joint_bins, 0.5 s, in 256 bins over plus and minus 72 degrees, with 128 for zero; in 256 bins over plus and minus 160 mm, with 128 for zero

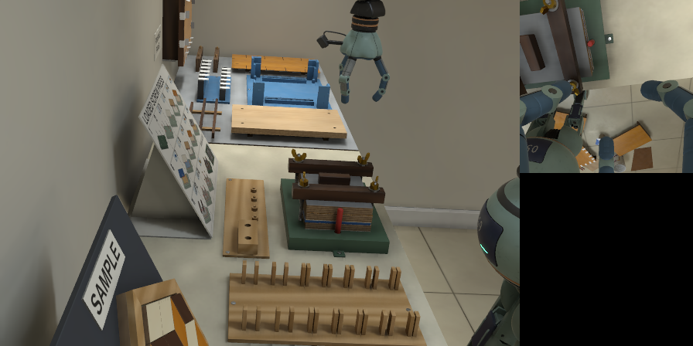R joints 35 20 106 3 51 83, 387 -265 251, 1 0 -100, -49 -87 0, 79, tips 0 -48 147, 41 24 147, -41 24 147. Torso joints 321. Base. Camera 471 1237 671, 8 -92 -40, -99 -11 7

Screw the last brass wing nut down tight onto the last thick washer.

130 126 129 128 128 127 143 128 128 128 128 128 128 128 128 128 128 128 128 128
